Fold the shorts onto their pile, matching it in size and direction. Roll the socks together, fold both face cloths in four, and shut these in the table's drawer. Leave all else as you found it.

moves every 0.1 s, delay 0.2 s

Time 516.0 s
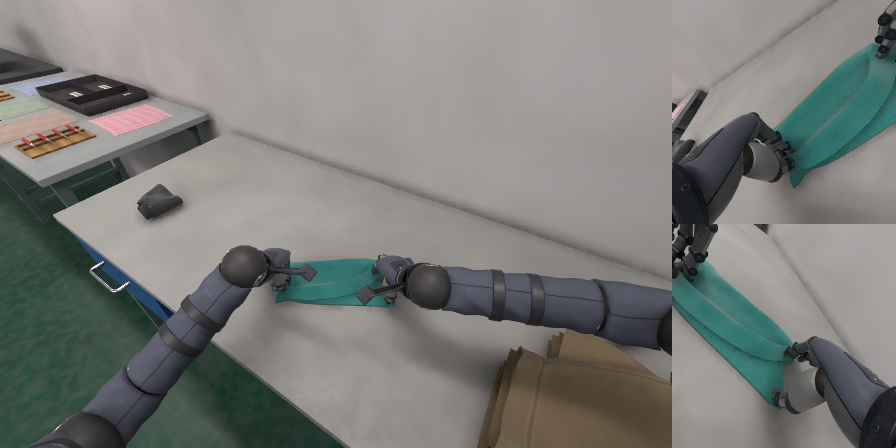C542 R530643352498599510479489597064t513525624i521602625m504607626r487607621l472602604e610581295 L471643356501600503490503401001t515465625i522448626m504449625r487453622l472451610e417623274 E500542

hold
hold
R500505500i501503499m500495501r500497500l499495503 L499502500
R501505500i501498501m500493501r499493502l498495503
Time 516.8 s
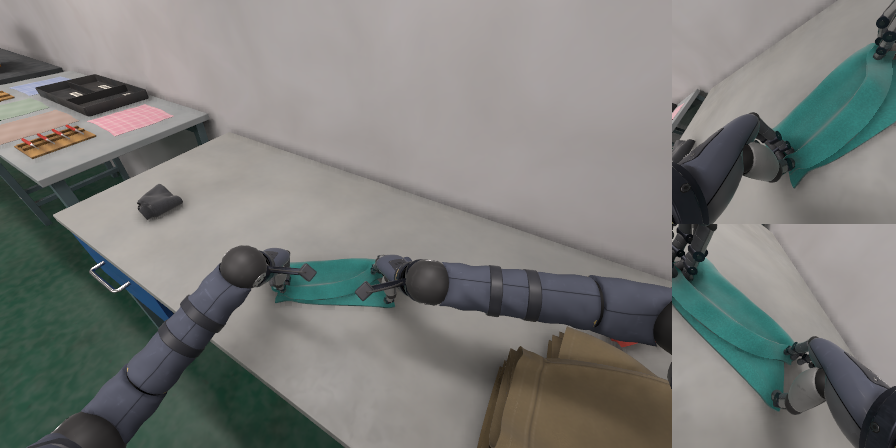C542 R529643352498600509479491597065t513524624i521603625m503603626r487601623l471597606e610581295 L471643356501600503490503401001t515465625i522448626m504449625r487453622l472451610e417623274 E500542

Rm500493501r501493501l500498501
Rm500493501r501494500
Rm500493500l500499500
Rm500493500r500497500l500501500
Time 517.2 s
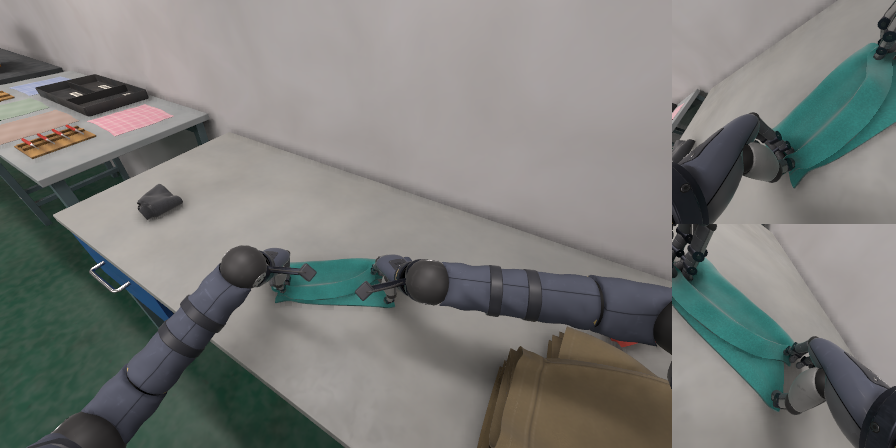C542 R529643352498600509479491597061t513523624i521603625m504597627r487591624l470595607e610581295 L471643356501600503490503401001t515465625i522448626m504449625r487453622l472451610e417623274 E500542

Rm500493500r500497500l499502499
Rm500493500l499502499
Rm500493500r500498499l500499500
Rm500495499l501497501
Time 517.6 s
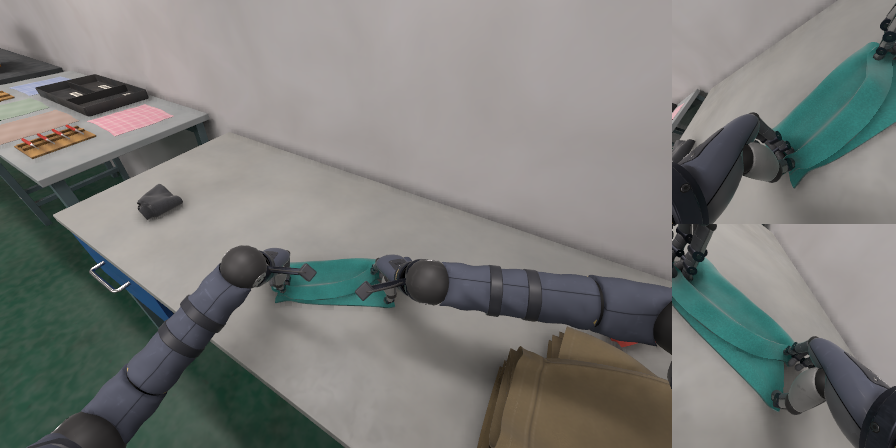C542 R529643352498600509479491597057t513523624i522603625m504588627r487587624l470595607e610581295 L471643356501600503490503401001t515465625i522448626m504449625r487453622l472451610e417623274 E500542

Rr500498499l501496501
Rr500498499l501496501
Rm500499499r500497499
R501504499l501497501
R501502499r500498499
R501498499
